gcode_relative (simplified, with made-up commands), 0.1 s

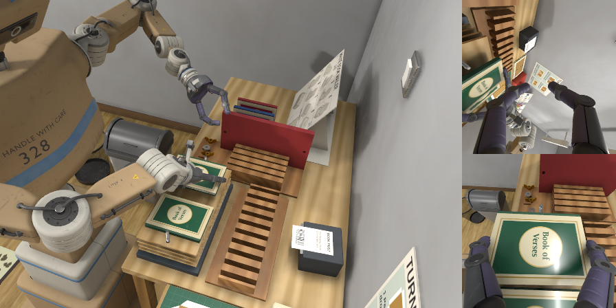R 399 176 146, -3 70 -72, 100 5 0, 126, tips 0 -85 139, 0 85 140. L 427 300 281, 82 -49 -29, 50 36 79, 30, tips 0 24 146, 0 -23 146. Base. Camera 680 -472 914, -19 69 -69, 94 32 6

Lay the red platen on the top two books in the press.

T1 G91 G1 X0.6 Y0.6 Z-7.7
T2 G91 G1 X7.6 Y18.2 Z-1.4 A-4.0 B7.5 C5.2 S29.9
